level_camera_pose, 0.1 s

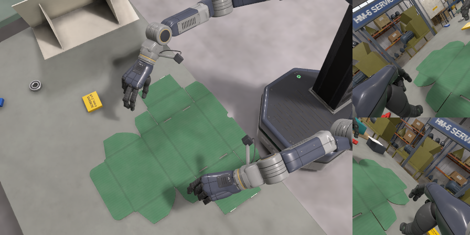R -226 1100 645, -22 91 -36, -48 -42 -77, 63, tips 15 8 124, 24 86 125, 6 86 125, -10 40 67, -21 39 60. L -16 1101 324, -42 91 -6, 90 42 14, 41, tips 15 -8 125, 15 -85 126, 6 -44 74, -10 -40 66, -21 -39 59. Base. Camera 1989, -7 88 46, 100 8 0
R443775411478591464452458423063t500500500i500500500m500500500r500500500l500500500 L496775331458591494590542514041t500500500i500500500m500500500r500500500l500500500 B500500500

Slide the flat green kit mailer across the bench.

R443776411477590462453456424062 L496776331456590494588544514042t500501500
